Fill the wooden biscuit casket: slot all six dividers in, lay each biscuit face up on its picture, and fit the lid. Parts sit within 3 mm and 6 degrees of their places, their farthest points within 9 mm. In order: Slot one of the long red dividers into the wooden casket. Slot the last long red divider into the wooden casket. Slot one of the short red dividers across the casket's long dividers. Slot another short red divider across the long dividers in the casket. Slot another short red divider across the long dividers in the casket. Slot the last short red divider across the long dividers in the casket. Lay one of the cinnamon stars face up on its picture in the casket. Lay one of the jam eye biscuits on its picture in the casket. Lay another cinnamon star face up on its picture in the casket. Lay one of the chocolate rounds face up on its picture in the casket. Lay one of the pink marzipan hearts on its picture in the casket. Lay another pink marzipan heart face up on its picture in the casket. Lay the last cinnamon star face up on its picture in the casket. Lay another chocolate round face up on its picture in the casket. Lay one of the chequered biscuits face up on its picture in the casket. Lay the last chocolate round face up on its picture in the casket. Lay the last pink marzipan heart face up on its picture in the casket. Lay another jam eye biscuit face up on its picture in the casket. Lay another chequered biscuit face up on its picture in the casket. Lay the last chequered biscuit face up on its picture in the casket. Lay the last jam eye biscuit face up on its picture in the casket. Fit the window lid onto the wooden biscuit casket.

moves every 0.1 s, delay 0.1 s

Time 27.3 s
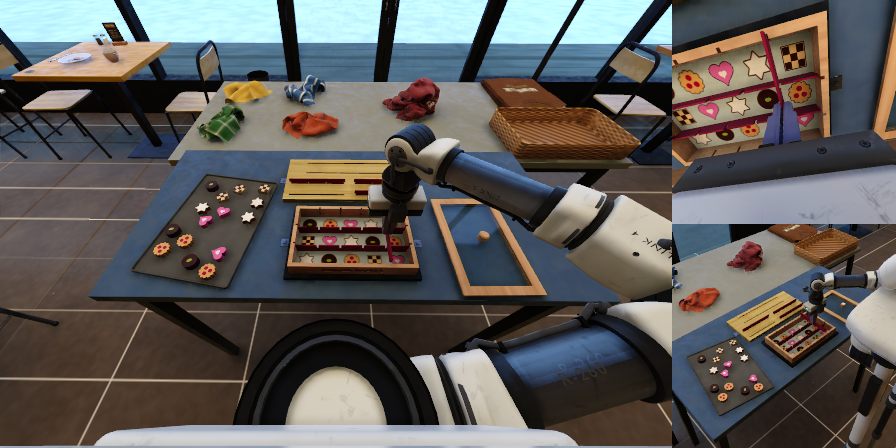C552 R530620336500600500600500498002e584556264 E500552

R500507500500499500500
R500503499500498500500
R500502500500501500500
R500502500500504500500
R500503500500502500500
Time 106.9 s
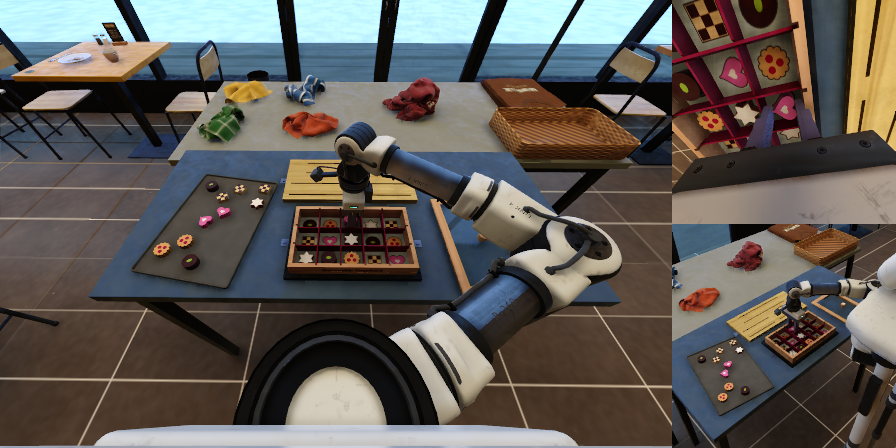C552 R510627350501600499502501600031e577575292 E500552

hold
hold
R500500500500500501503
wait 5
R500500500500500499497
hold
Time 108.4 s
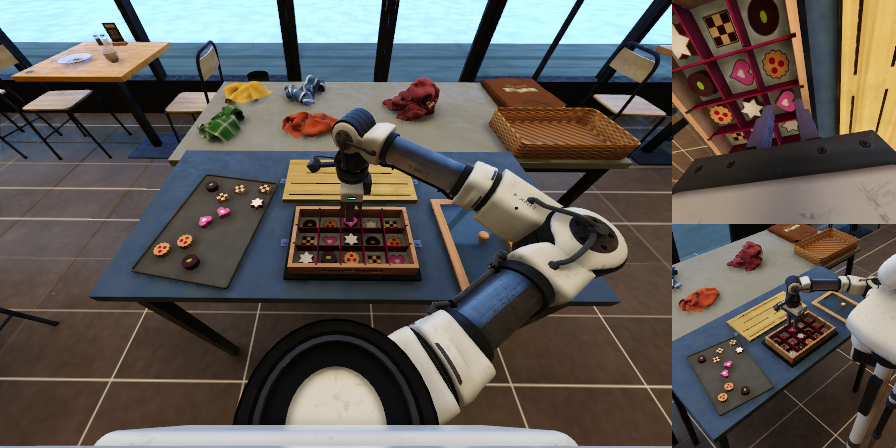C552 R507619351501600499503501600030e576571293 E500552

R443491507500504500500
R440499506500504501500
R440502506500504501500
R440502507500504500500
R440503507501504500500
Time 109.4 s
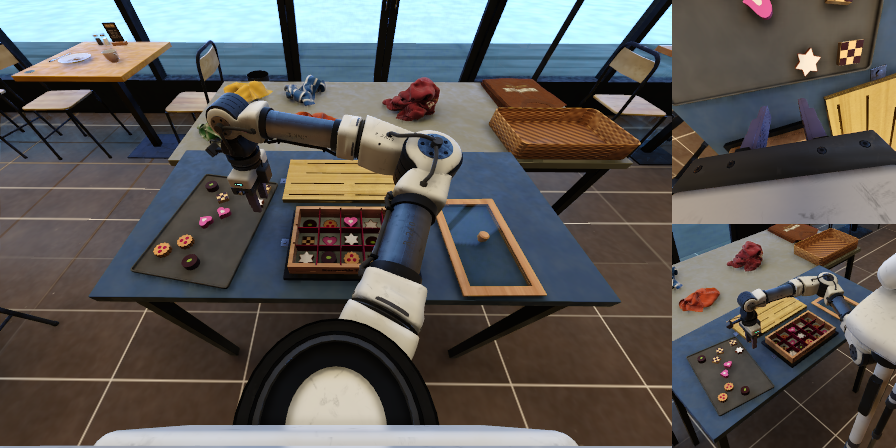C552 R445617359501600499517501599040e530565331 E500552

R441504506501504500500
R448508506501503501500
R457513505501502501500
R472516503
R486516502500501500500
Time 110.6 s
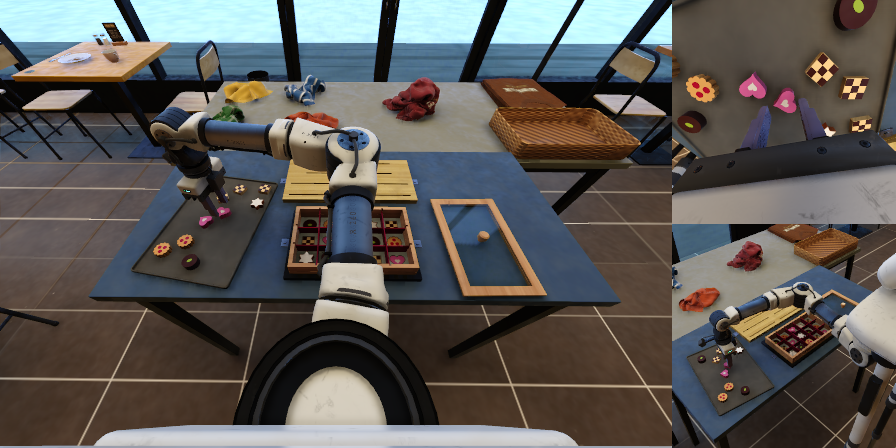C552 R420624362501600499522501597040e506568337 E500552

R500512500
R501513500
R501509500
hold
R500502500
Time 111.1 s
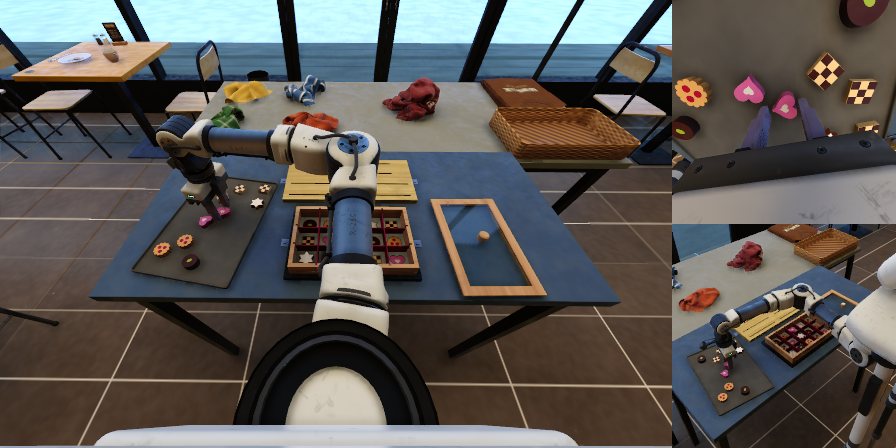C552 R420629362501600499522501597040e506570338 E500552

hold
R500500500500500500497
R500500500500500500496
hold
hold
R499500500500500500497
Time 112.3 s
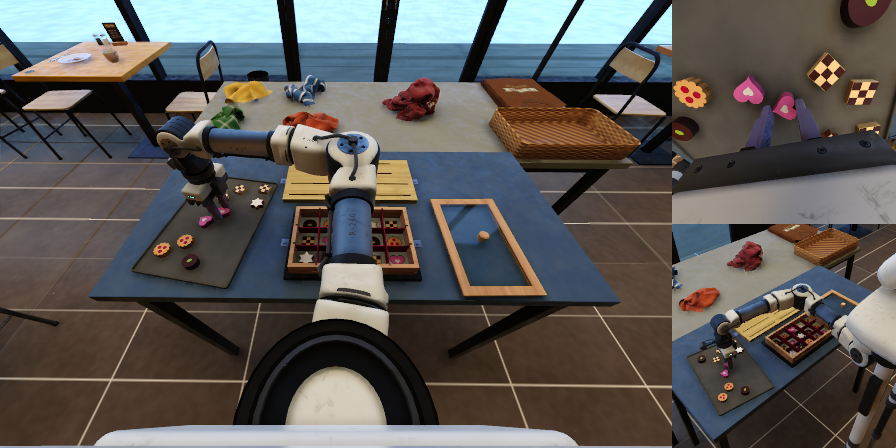C552 R420629362501600499522501597031e506570338 E500552

R502471499
R515462495
R532464490500498500500
R547476486500496500500
R554489483500496500500e554497487
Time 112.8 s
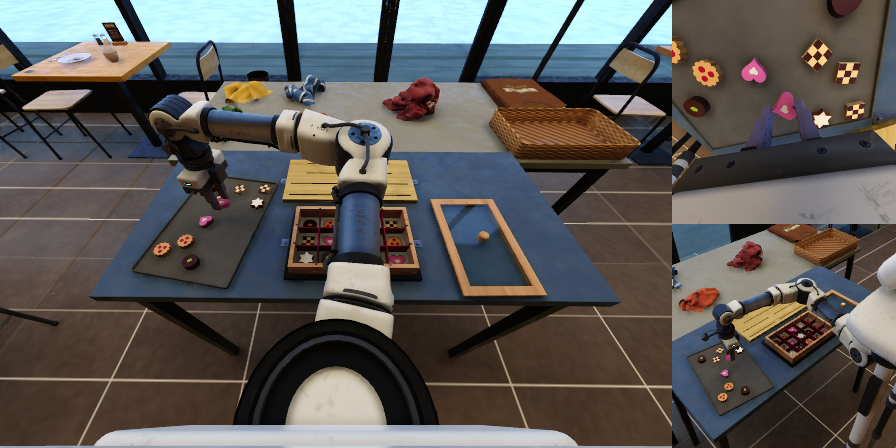C552 R426616360500600500521500598030e512563336 E500552

R558498482500496500500e558503483
R559500481499495500500e557504479
R559500481499495500500e556504475
R559500481499495500500e555506471
R559500482499496499500
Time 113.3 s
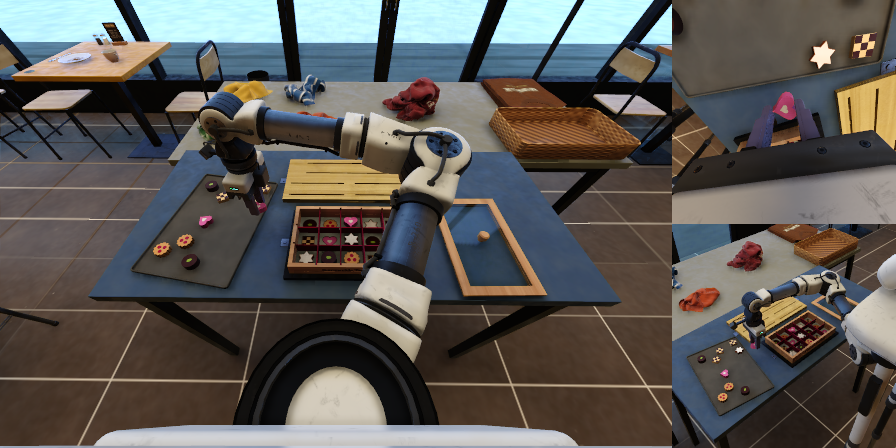C552 R454613350500600500514500599030e540563326 E500552

R560501482499496499500
R559501482500495500500
R558502482500495500500
R551504484500496500500
R542506487499497499500
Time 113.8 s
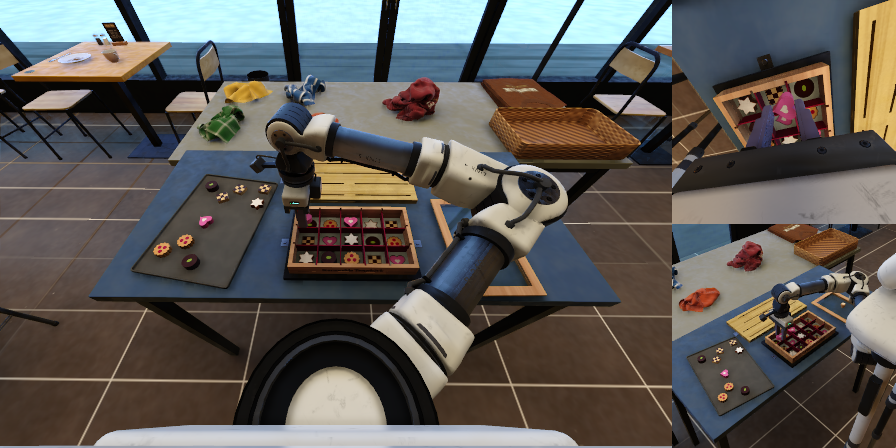C552 R483614341500600500506500600030e566567306 E500552

R526510491
R513512496
R503509499500499500500
hold
R500500500
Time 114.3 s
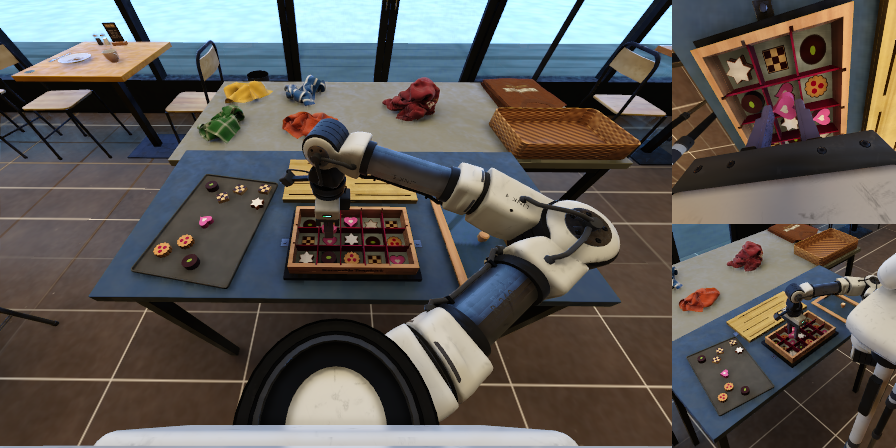C552 R496618337500600499503501600030e575570295 E500552

hold
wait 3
R500507500
R501514500
R501517500
R500516500e499510501
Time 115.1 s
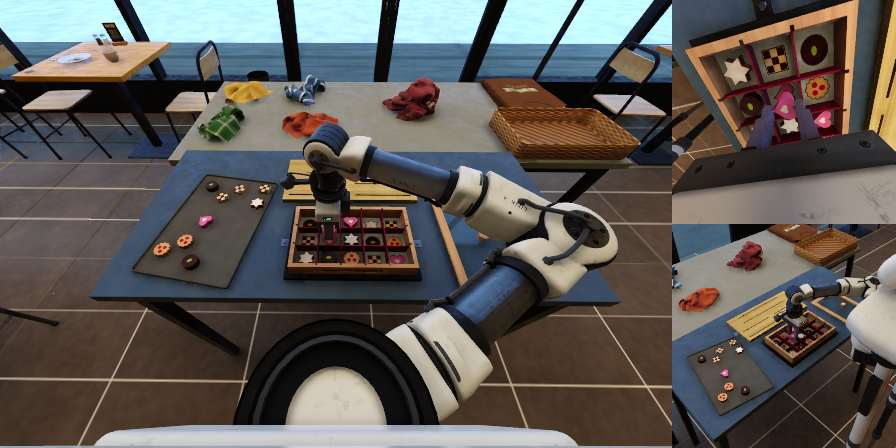C552 R496622337500600499502501600030e575573295 E500552

R500514500e499509501
R499511500e501508500
R500506500e500505500
hold
hold
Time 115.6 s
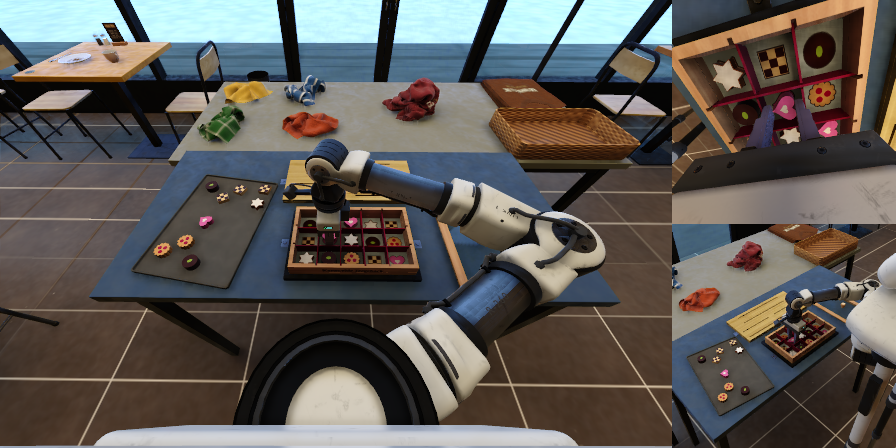C552 R496627337500600499502501600030e575576295 E500552

hold
hold
R500500500500500500503
hold
hold
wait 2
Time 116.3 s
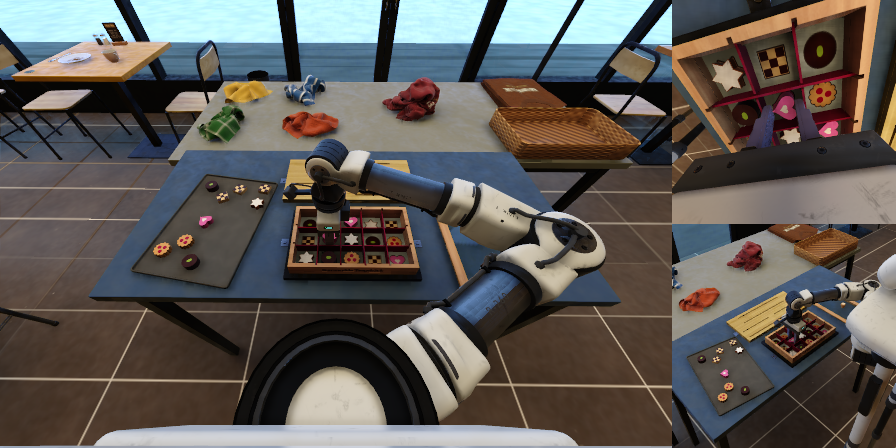C552 R496627337500600499502501600032e575576295 E500552

hold
hold
R500500500500500500497
hold
R500492500
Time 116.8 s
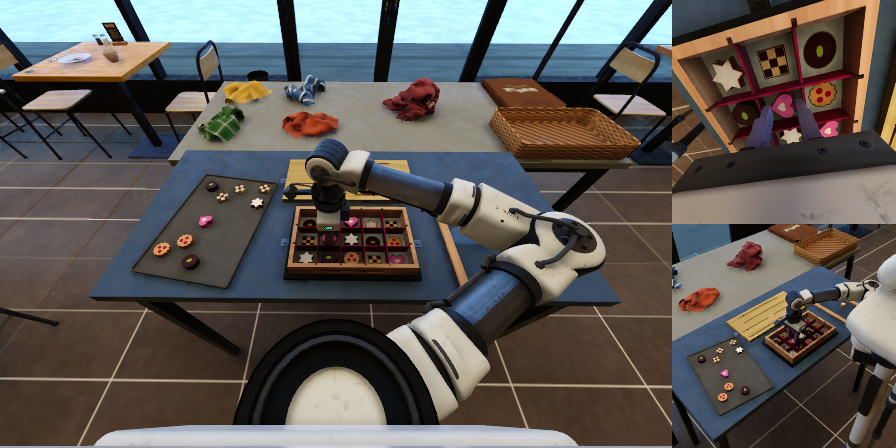C552 R496627337500600499502501600033e575576295 E500552

R500480500
R491472506500503500513
R475472516500507500500
R461480524500510500500
R453491529500511500500
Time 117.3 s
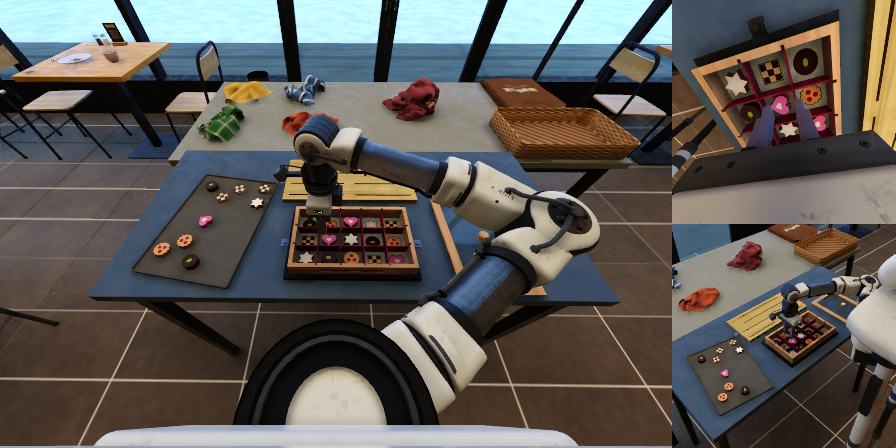C552 R490616341500600500508500600030e572570300 E500552

R451499530500512500500
R450503531500513500500
R450504531500513500500
R450504531500513500500
R451504531501512500500
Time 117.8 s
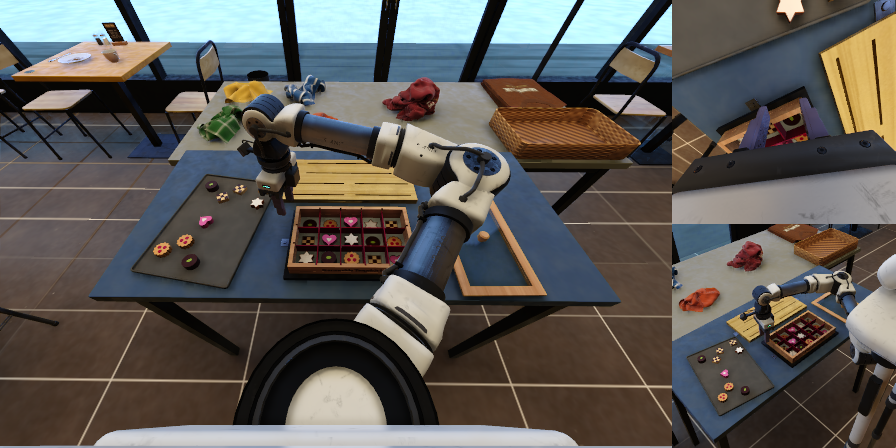C552 R465616356501600499529501596043e550565321 E500552

R452505530501512500500
R457508527501511500500
R465513522501509500500
R477516515501506501500
R489516508
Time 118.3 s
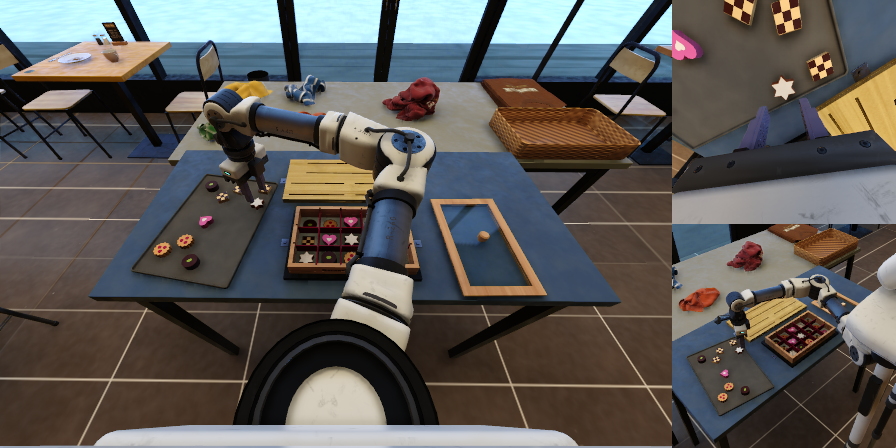C552 R444620370501600499546501589043e527565333 E500552

R497512503
R500507500500500500500
hold
hold
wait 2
R500507501
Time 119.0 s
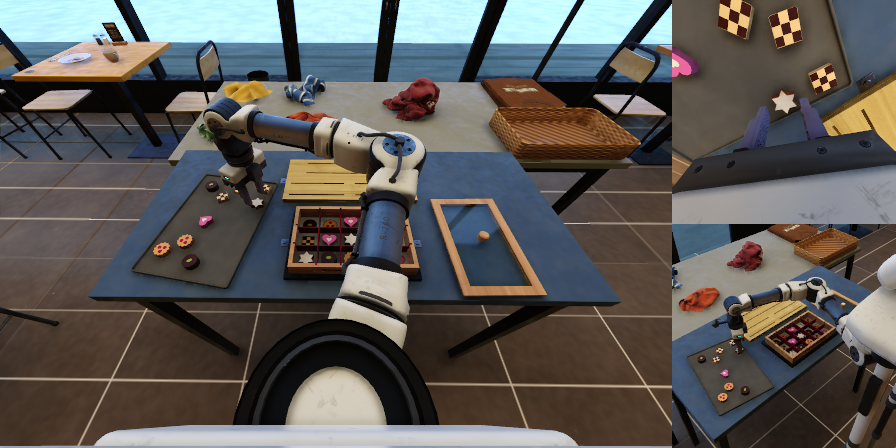C552 R443624371500600499548501588043e524568334 E500552

R500513501
R500515500
R500510500
R500506500
R500502500
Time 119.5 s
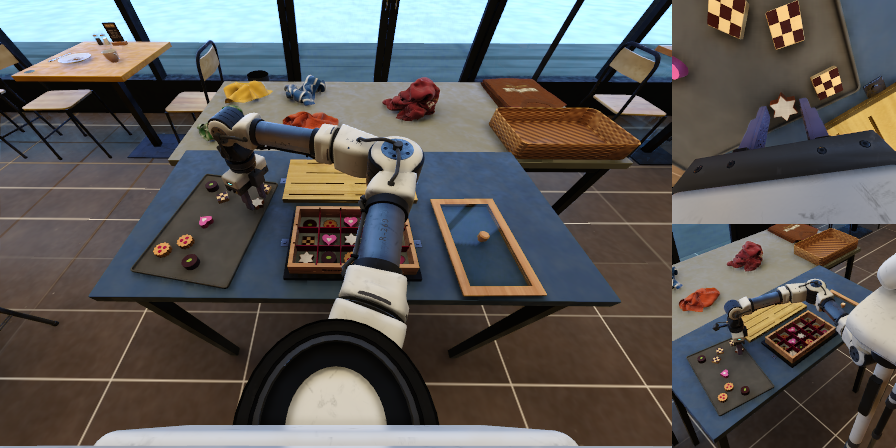C552 R443629371500600499548501588043e524570334 E500552

hold
R500499500500500500497
hold
R500500500
R500500500500500500497
R500500500500500500497
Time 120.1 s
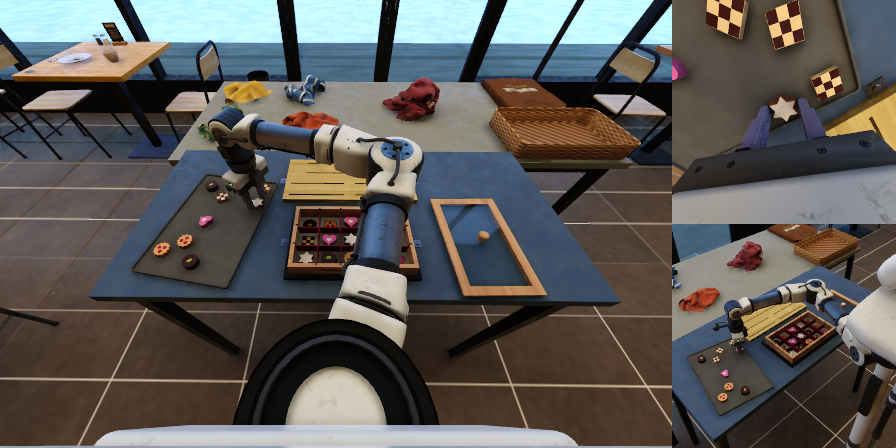C552 R443629371500600499548501588040e524570334 E500552

hold
R500500500500500500497
hold
R500500500500500500497
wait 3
R500487500
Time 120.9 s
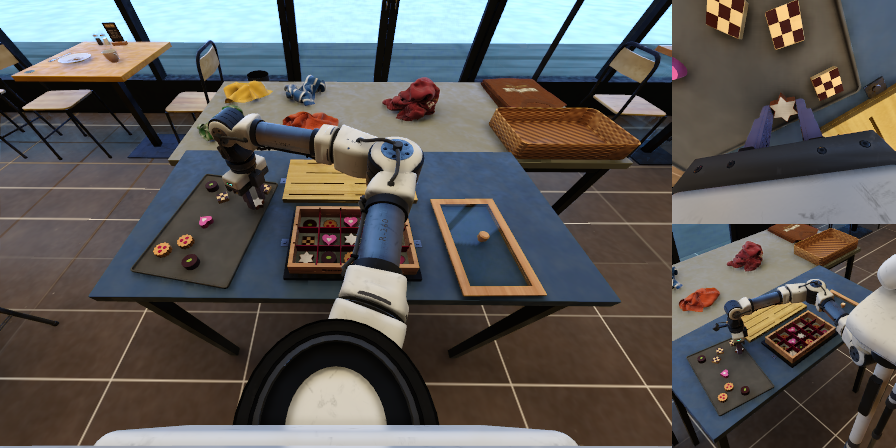C552 R443629371500600499548501588034e524570334 E500552

R502474500500501500500
R512463497500502500500
R525462494500503500500e521484491
R541473490500504500500
R550486488500505500500
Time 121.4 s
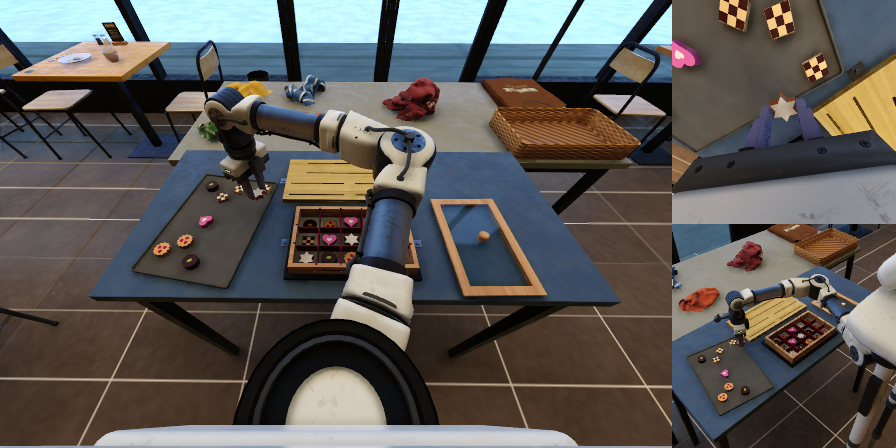C552 R447617370500600499550501587034e528565332 E500552

R556497487500506500500
R556499487499506500500
R556501487499506500500
R556501486499506500500
R556501486500507499500
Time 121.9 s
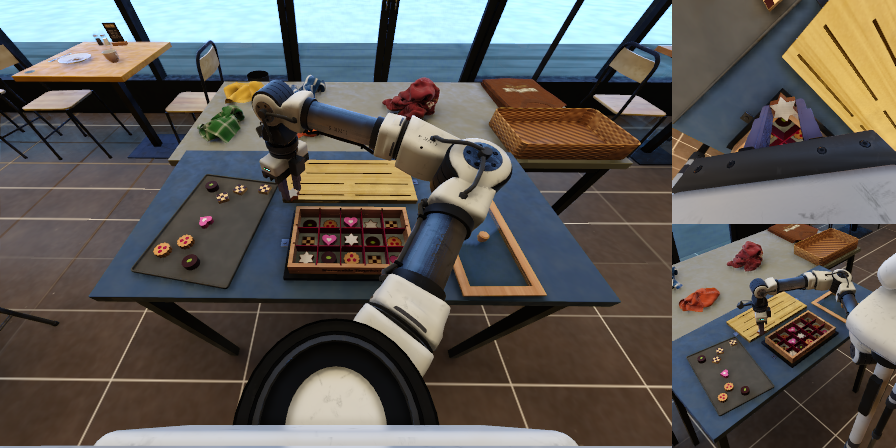C552 R474614363500600499558501581034e552563319 E500552

R556500486500507499500e539505463
R556500487500506500500
R556501487499506500500
R556501487499506499500
R554501487500506499500
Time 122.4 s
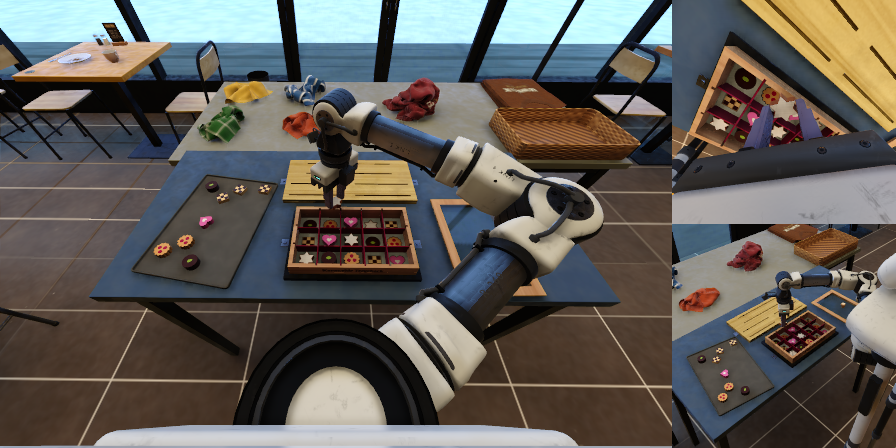C552 R502614356500600500567501574034e571566299 E500552

R548504489500505500500
R538507491500504500500
R523511495
R510511498
R502508499
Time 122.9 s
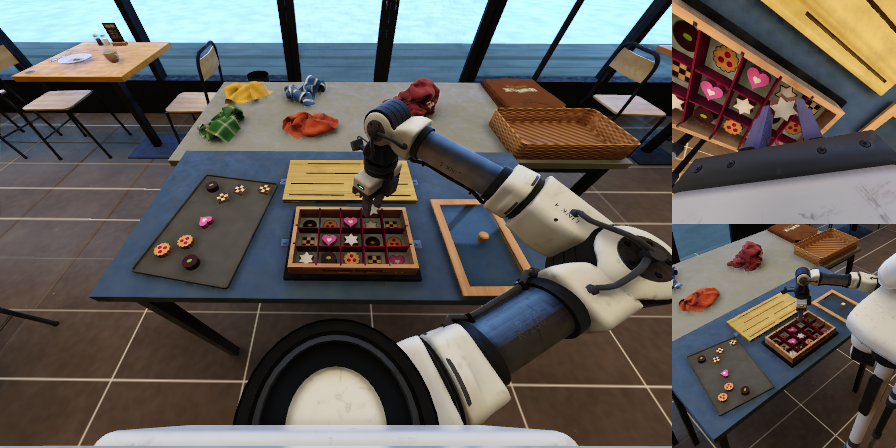C552 R523617350500600500572500569034e581569282 E500552

hold
hold
hold
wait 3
R500507500
R501514500
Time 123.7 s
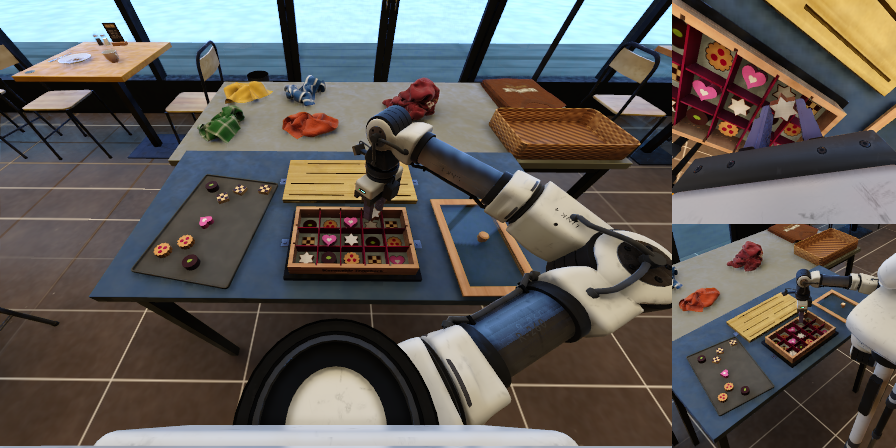C552 R524619350500600499572500569034e581569282 E500552

R501517500
R500515499
R500513499
R500512500
R500508500
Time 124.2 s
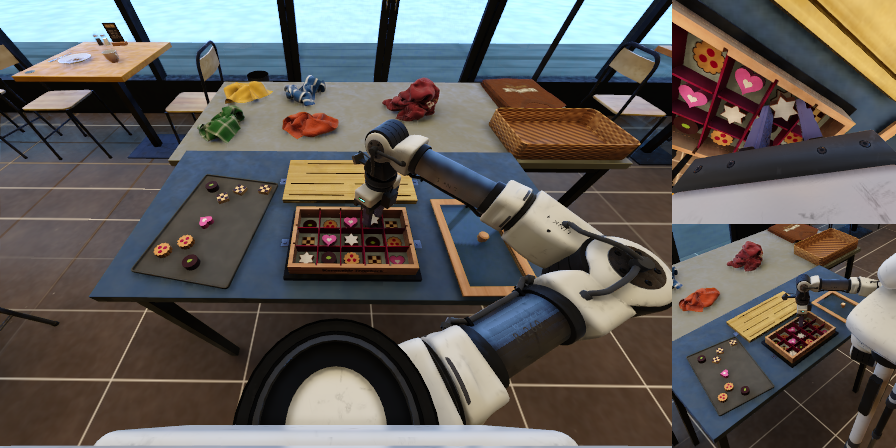C552 R524626350500600499572500569034e582573282 E500552

hold
hold
hold
R500500500500500500503
hold
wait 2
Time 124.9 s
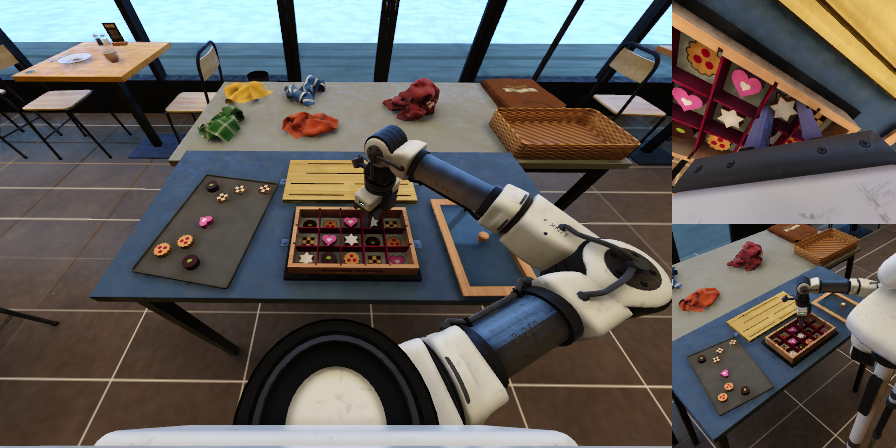C552 R524628350500600499572500569034e582574282 E500552

hold
hold
R500499500500500500497
hold
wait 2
R500500500500500500497
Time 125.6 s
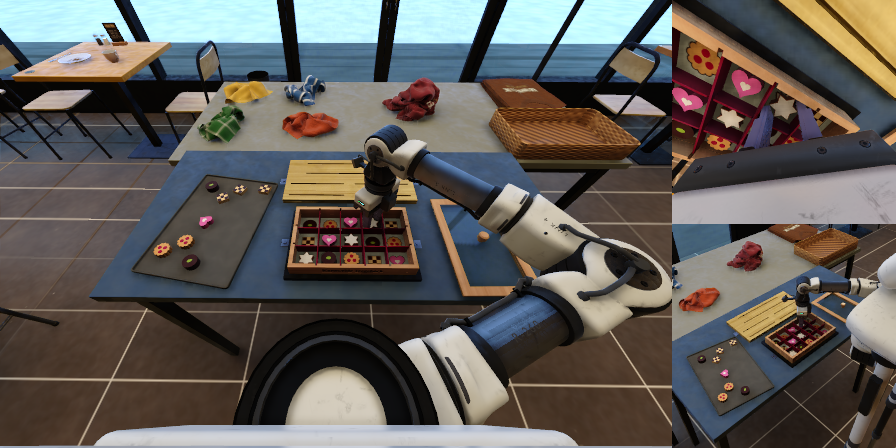C552 R524628350500600499572500569033e582573282 E500552

hold
R500500500500500500497
hold
R500500500500500500497
hold
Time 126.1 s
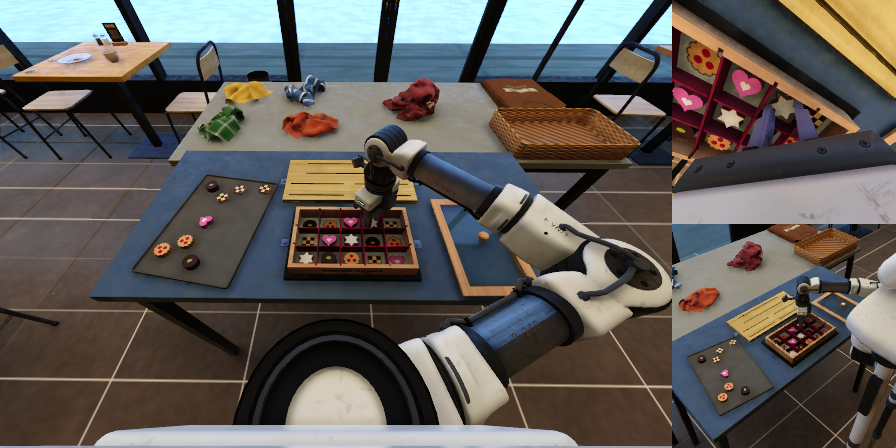C552 R524628350500600499572500569024e582573282 E500552

R500501500
R500502500
R500503501500496500500
R500502501500489500500
R500501500500484500500e500504500
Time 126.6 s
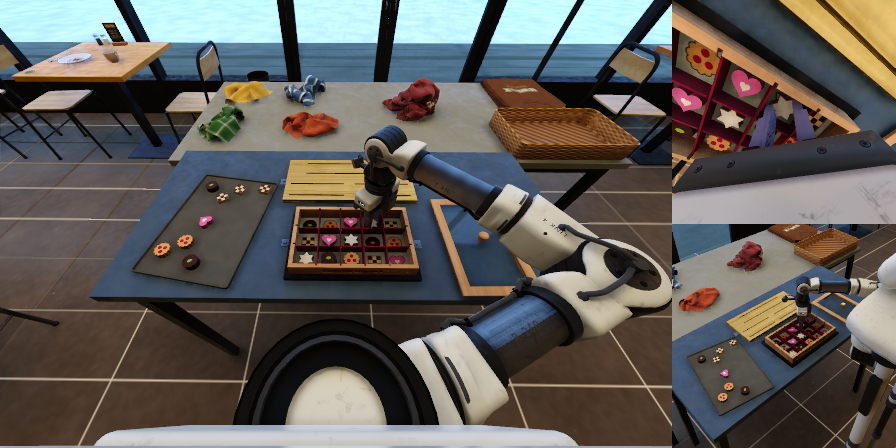C552 R524628350500600499571500570025e582574282 E500552

R501501500500481500500
R501501500500484500500
R500500501
R500499500
R500498500
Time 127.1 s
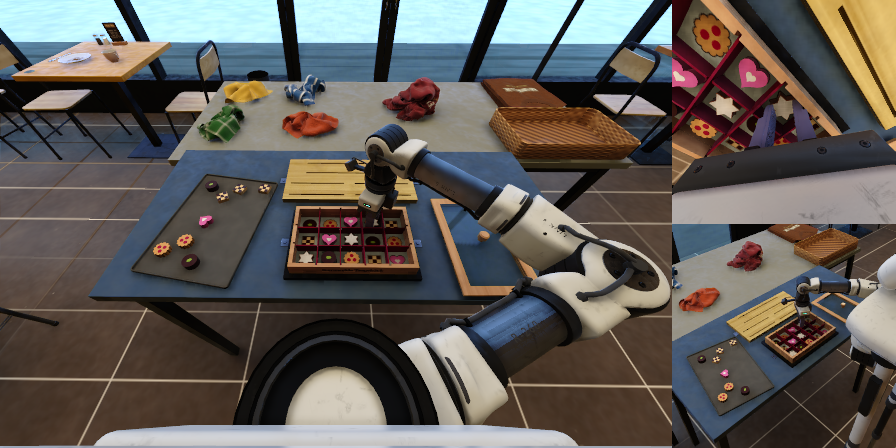C552 R524627350500600499552501585024e582574282 E500552

R500498500
hold
hold
hold
R500486500
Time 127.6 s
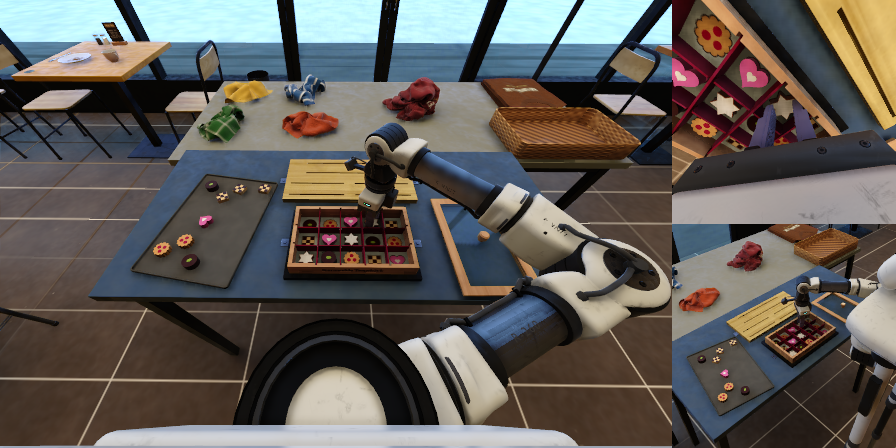C552 R524627350500600499552501585024e582574282 E500552

R496473501500499500519
R481468506
R462474512500498500500
R449485516500497500500
R444495517499496500500
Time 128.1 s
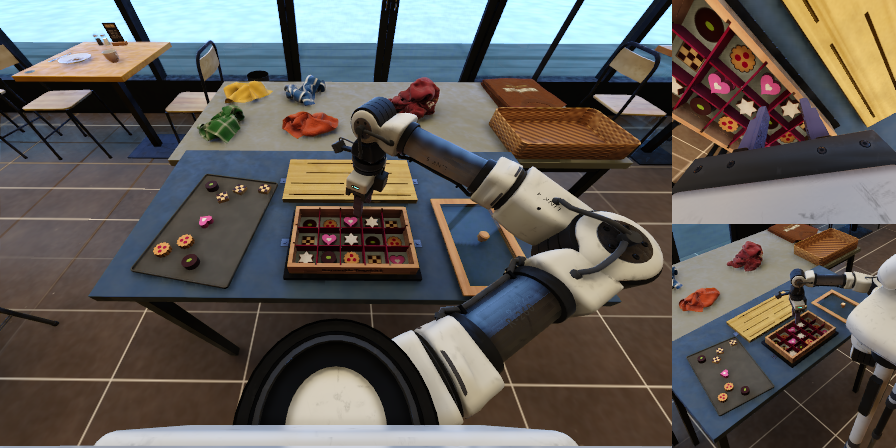C552 R511615354500600499550500587043e576566293 E500552

R443500518500496500500
R442502518500496500500e464499545
R442502518500496500500e461501543
R442502518500496500500
R443502518501497500500
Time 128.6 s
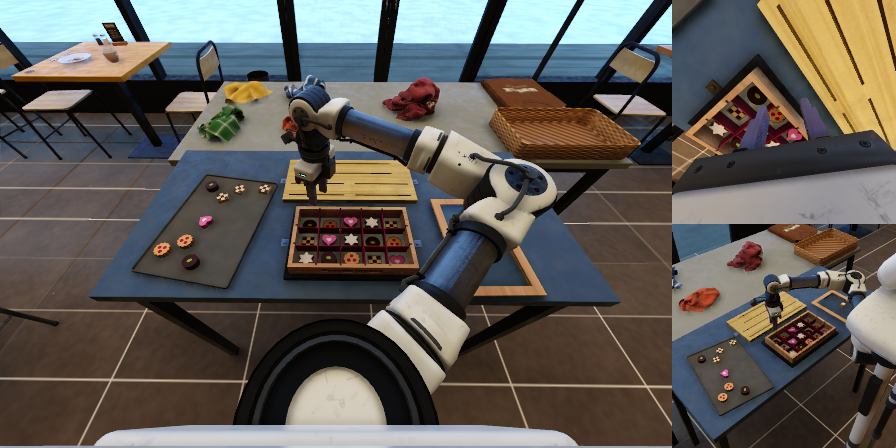C552 R482616364501600499543501590043e557565315 E500552

R443502518501497501500
R442501518500496501500
R442501518500496500500
R443501517501496500500
R443502518501497500500
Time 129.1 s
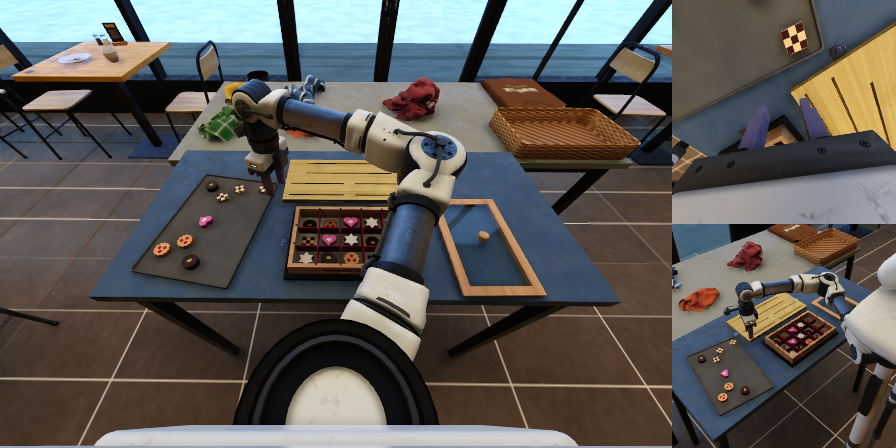C552 R456616372501600498538501592043e537565328 E500552

R443501518501497501500
R443502518501496500500
R443502518501496500500
R443502518501496500500
R444502518500496500500
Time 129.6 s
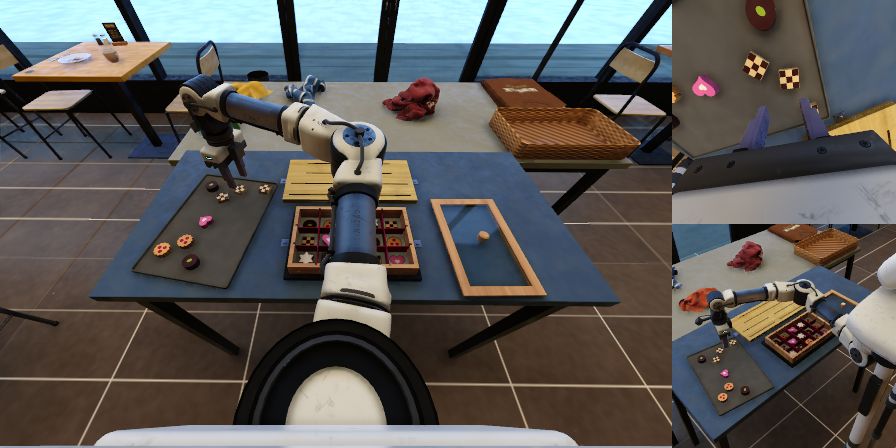C552 R428617382501600499533501595043e508565337 E500552

R447504518501496500500
R455509515
R466515512501498500500
R481517508
R492515504
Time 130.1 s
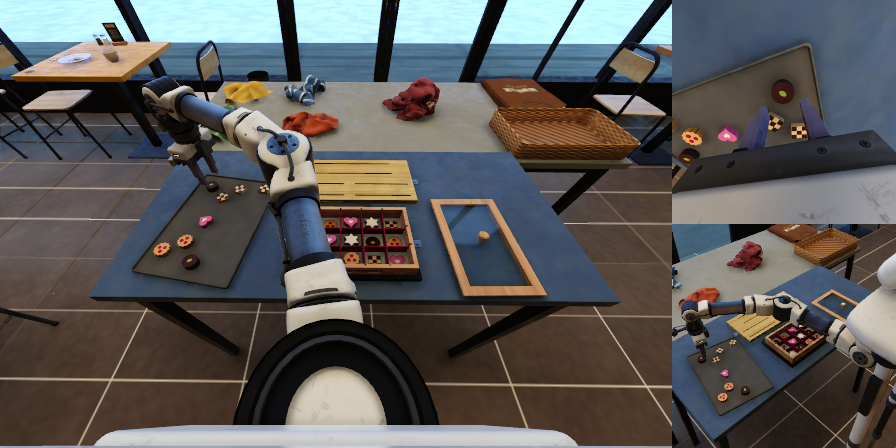C552 R405621389501600499528501596043e478568336 E500552

R499509501
hold
hold
hold
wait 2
R500505501
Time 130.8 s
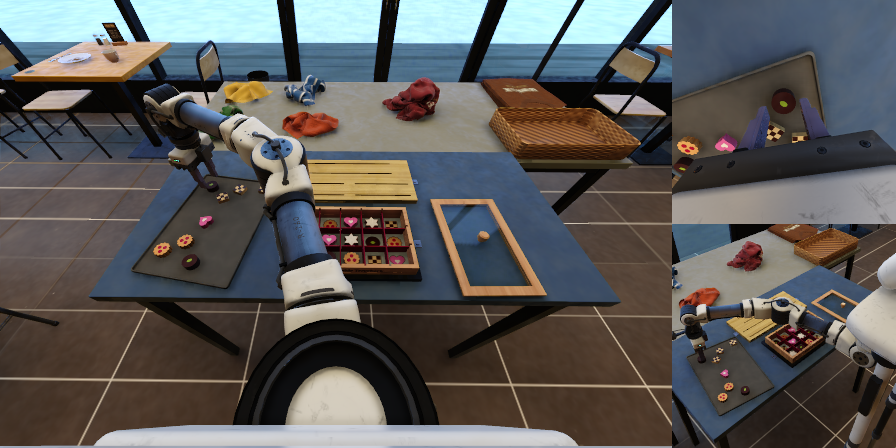C552 R404625389501600499528501596043e475570335 E500552

R499510501
R499512500
R500508500
hold
hold
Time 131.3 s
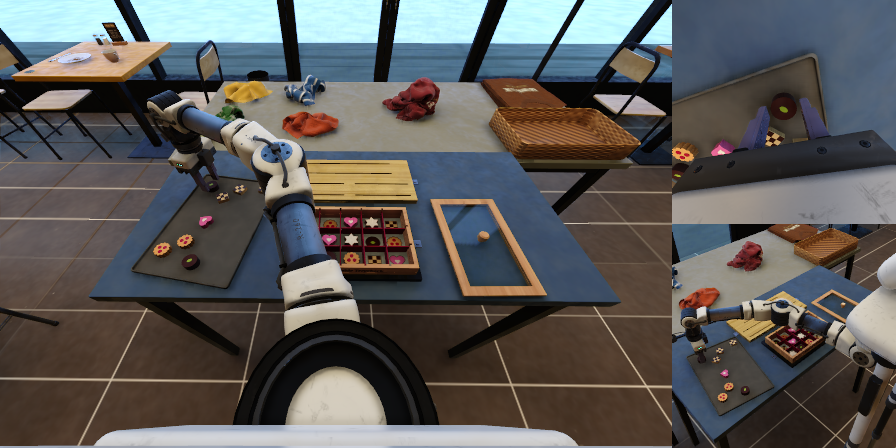C552 R404628390501600499528501596043e475572335 E500552

R500500500500500501497
R500500500500500501497
R500500500500500500500
hold
hold
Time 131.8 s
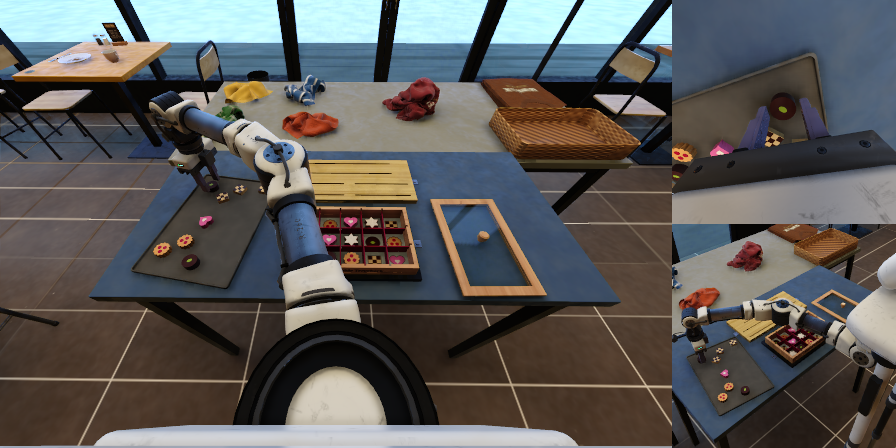C552 R404628390500600499528501596043e475572335 E500552

R500500500500500500497
hold
R500500500500500500497
hold
R500500500500500500497
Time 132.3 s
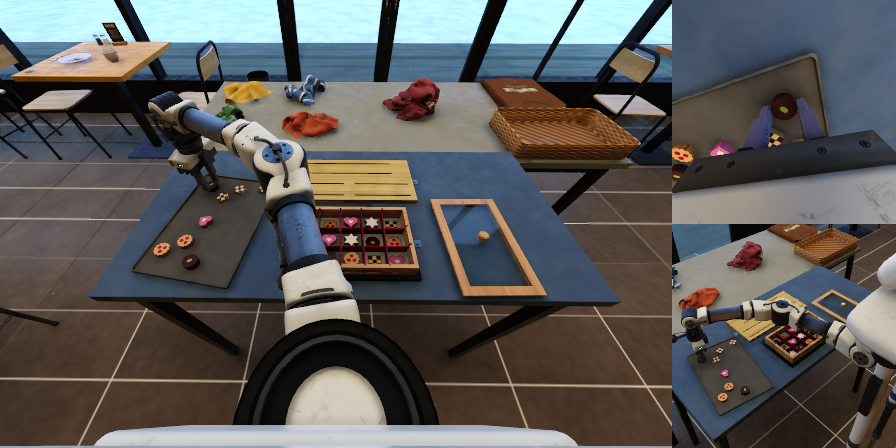C552 R404629390500600499527501596035e475572335 E500552

hold
R500500500500500500497
R500500500500500500497
R500500500500500500497
R500500500500500500497
R500500500500500500497
R500500500500500500497
R500500500500500500497
R500493500500500500497
R500481500500500500497
R507469497500502500497
R521463490500504500497
R536469484500507500500
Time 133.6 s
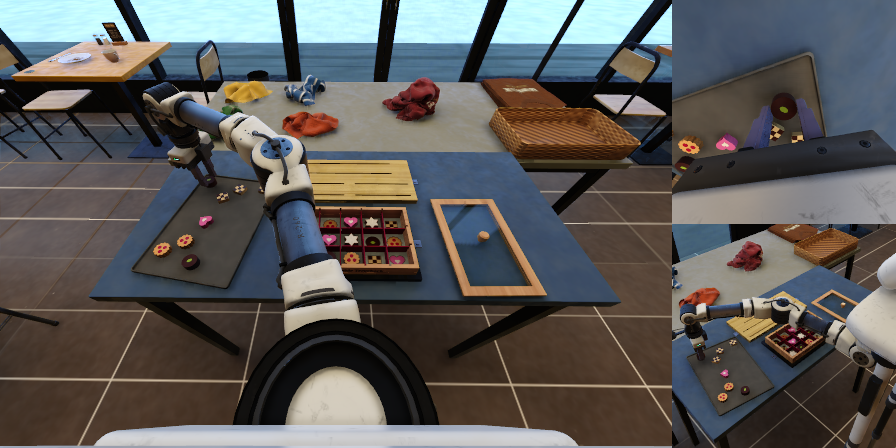C552 R405622389500600499528501596035e476569335 E500552

R546482478499509500500
R551494476499510500500
R553499474499510500500e566501499
R554500474499510500497e562501495
R554500474499511500497
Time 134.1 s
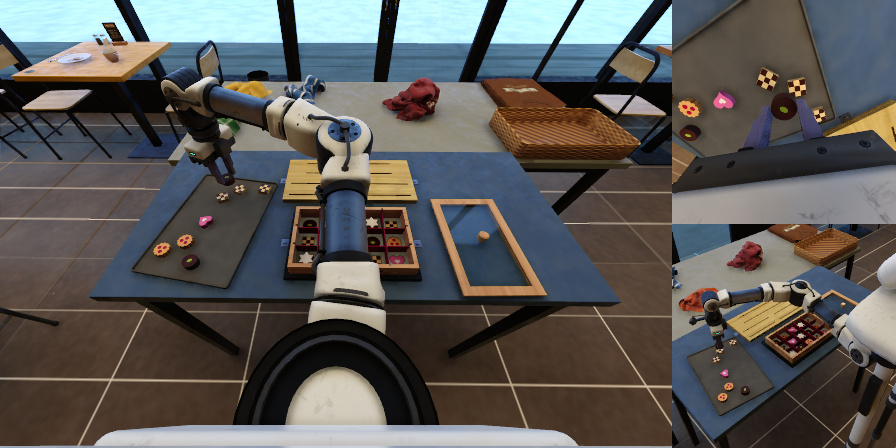C552 R427613379500600500542500591035e505563337 E500552

R554500474499511500500
R553500474499510500500
R553500474499510500500
R554500475499511500500
R554500475499511500500
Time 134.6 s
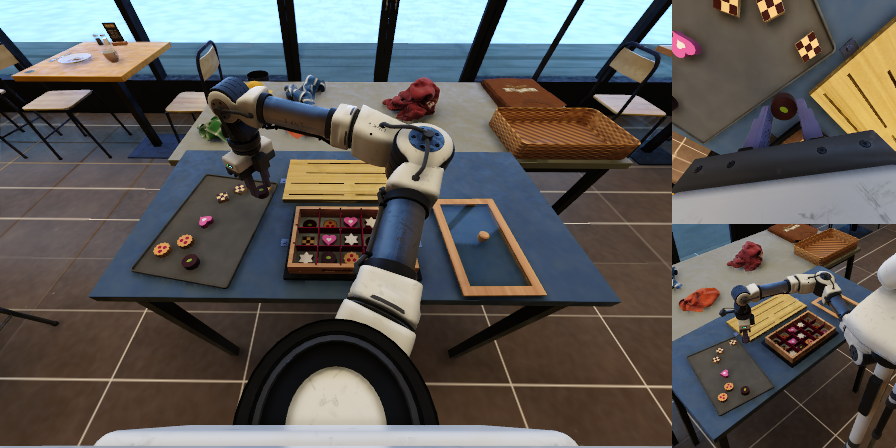C552 R453613366500600500557500582035e535562329 E500552

R553500475499510500500
R549503476499509500500
R542505480499508500500e536506472
R530508486500506500500
R516511492500503499497
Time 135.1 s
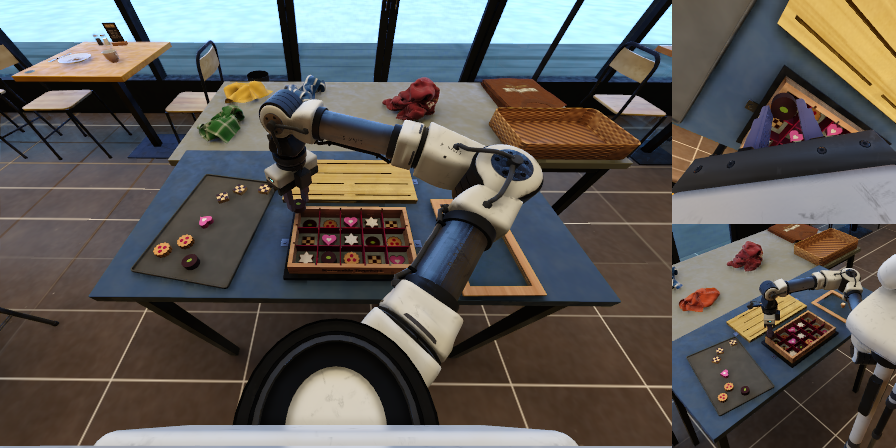C552 R478614353500600499570500571035e558563314 E500552

R506511497499501499497
R501506499
hold
hold
hold
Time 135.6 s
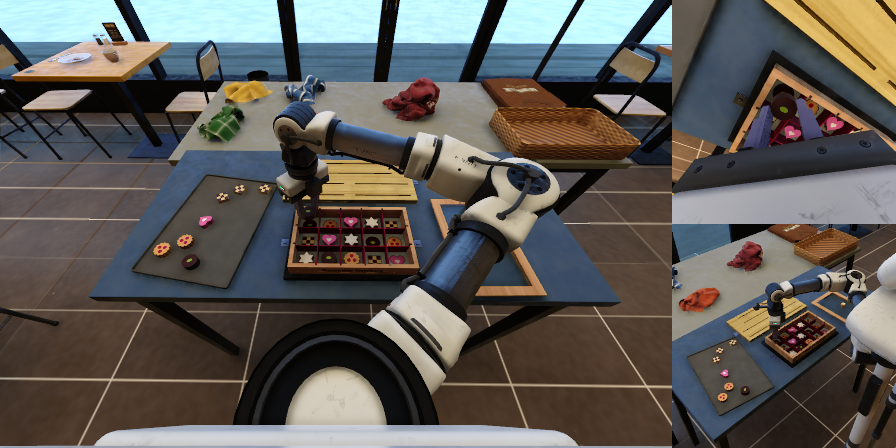C552 R482618351501600499572500569035e561565311 E500552

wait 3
R500508500
R500515499
R500518499
R500515500
R500513500
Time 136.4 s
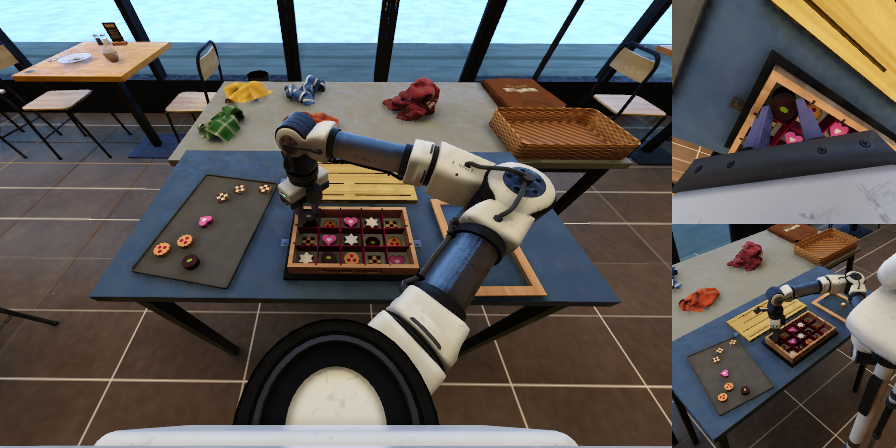C552 R482624351501600499572500569035e562568311 E500552

R500510500
R500507500500500501497
hold
R500500500
hold
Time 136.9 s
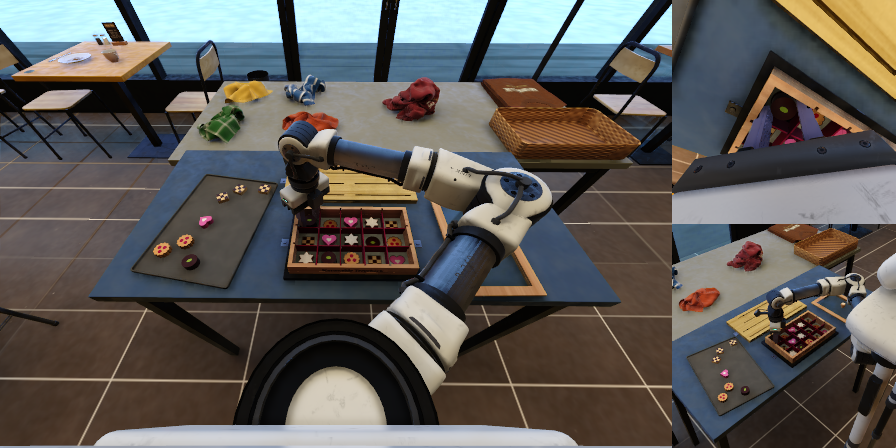C552 R482626351500600499573501569035e562569311 E500552

hold
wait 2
R500500500500500499510
R500500500500500499503
hold
hold
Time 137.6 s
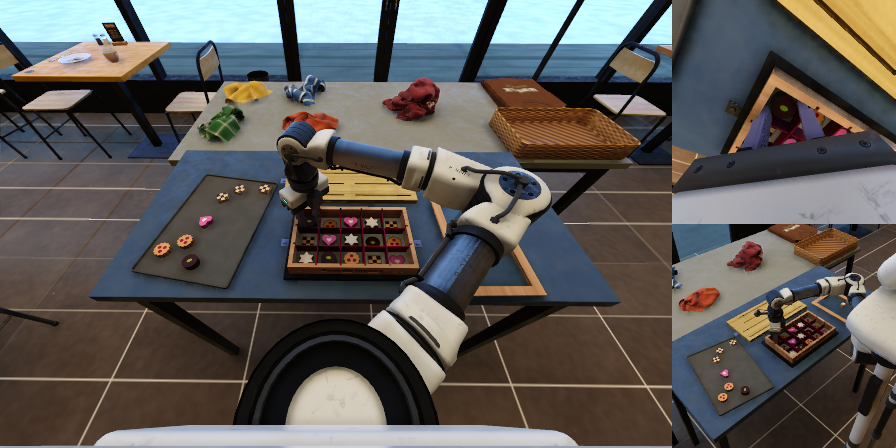C552 R482627351501600499573500569038e562569311 E500552

R500500500500500500497
hold
hold
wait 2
R500500500500500500497
hold
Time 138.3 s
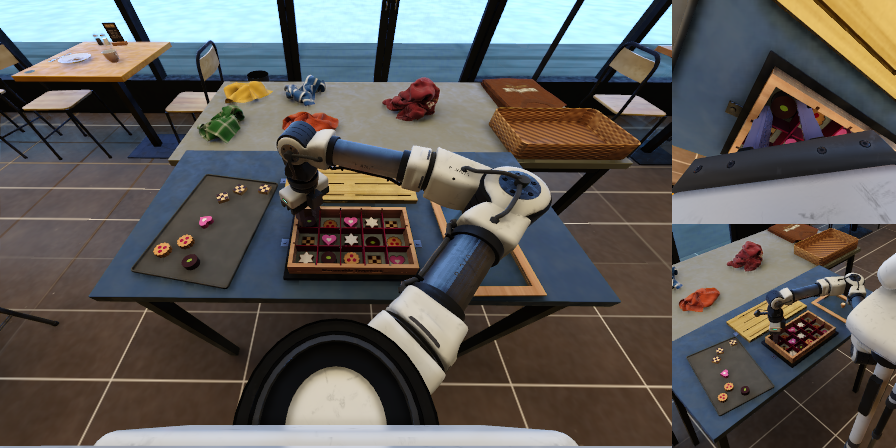C552 R482627351501600499573500569032e562569311 E500552

R500493500
R500481501
R491473504500501500506
R474473510500503501500
R458481515500505500500
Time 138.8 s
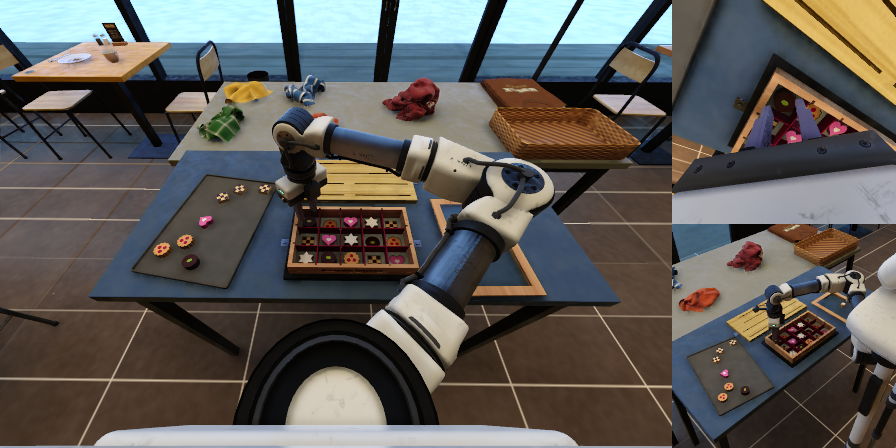C552 R480619352501600499573500568032e561566312 E500552

R450491519500507500500
R447499520500507500500
R447502521501507500500
R447502521501507500500
R447503520501507500500
